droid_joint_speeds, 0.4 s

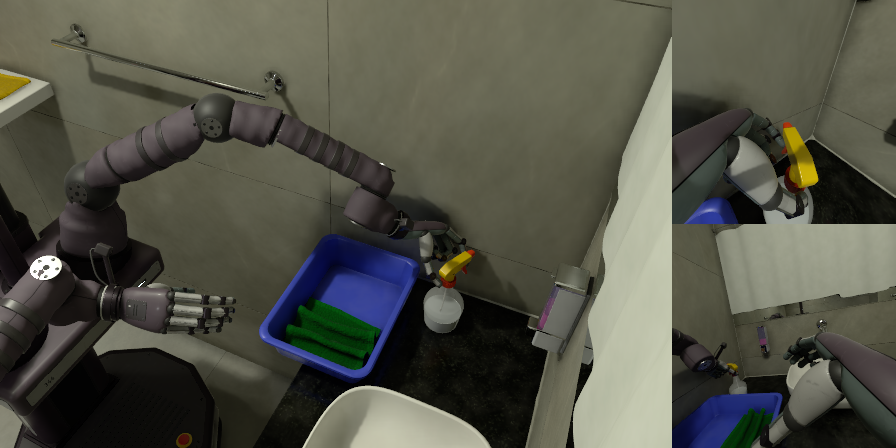R joints 51 66 100 147 35 -70 -52, 473 47 287, 45 72 -53, 87 -22 43, 114, tips 15 -24 137, 21 109 141, 4 109 141, -13 110 136, -28 111 118. L joints 11 47 -14 64 120 -10 -71, 844 417 161, 64 -24 -73, -42 -91 -7, 45, tips 15 0 140, 15 -86 140, 6 -35 80, -9 -32 70, -22 -32 63. Torso joints 528. Camera 974 -447 1102, -31 65 -69, 90 43 0

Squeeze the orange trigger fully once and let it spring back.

[0.00, 0.00, 0.00, 0.00, 0.00, 0.00, 0.00, 0.00, 0.000, 0.000, 0.000, 0.000, 0.000, 0.000, 0.000, 0.000, 0.000, 0.000, 0.000, 0.000, 0.000, 0.000, 0.000, 0.00, 0.00, 0.00, 0.00, 0.00, 0.00, 0.00, 0.76, 0.000, 0.003, 0.000, 0.000, 0.006, -0.002, 0.000, 0.000, -0.008, 0.000, 0.000, -0.005, 0.000, 0.000, -0.005, 0.000]
